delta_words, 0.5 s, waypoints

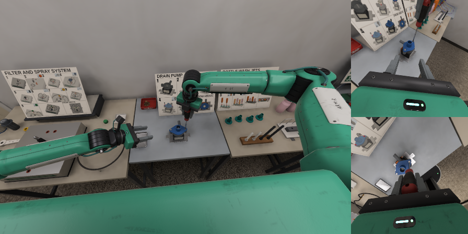R 63 523 413, -1 100 1, 88 1 -47, 33. L -139 551 319, 74 50 45, 53 -2 -85, 55. Base. Head -5 53. Camera 1622, 0 80 60, 100 0 0

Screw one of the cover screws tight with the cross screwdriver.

R right 4 up 1 away 1 tipaway 1 ccw 59 tipright 1 close 33 L near 1 B500500500 E499499
